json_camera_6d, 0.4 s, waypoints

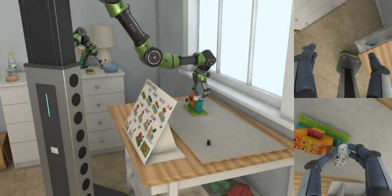R 323 -13 1704, 12 97 21, 64 9 -77, 21, tips 0 -19 144, 12 19 146, -12 20 145. L -373 -220 1986, 4 87 50, 96 11 -25, 126, tips 0 75 145, 12 -74 147, -12 -74 147. Base. Camera 634, -4 -95 -30
{"right": {"position": [0.323, -0.013, 1.704], "rotation": [0.764, -0.225, 0.605, 0.635, 0.094, -0.767], "gripper": 0.021, "thumb": [0.000, -0.019, 0.144], "index": [0.012, 0.019, 0.146], "middle": [-0.012, 0.020, 0.145]}, "left": {"position": [-0.373, -0.220, 1.986], "rotation": [0.273, -0.487, 0.830, 0.961, 0.106, -0.254], "gripper": 0.126, "thumb": [0.000, 0.075, 0.145], "index": [0.012, -0.074, 0.147], "middle": [-0.012, -0.074, 0.147]}, "base": [0.000, 0.000, 0.000]}

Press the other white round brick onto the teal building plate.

{"right": {"position": [0.323, -0.015, 1.704], "rotation": [0.764, -0.215, 0.608, 0.636, 0.096, -0.765], "gripper": 0.023, "thumb": [0.000, -0.021, 0.144], "index": [0.012, 0.021, 0.146], "middle": [-0.012, 0.022, 0.146]}, "left": {"position": [-0.372, -0.220, 1.986], "rotation": [0.273, -0.485, 0.830, 0.961, 0.106, -0.254], "gripper": 0.126, "thumb": [0.000, 0.075, 0.145], "index": [0.012, -0.074, 0.147], "middle": [-0.012, -0.074, 0.147]}, "base": [0.000, 0.000, 0.000]}
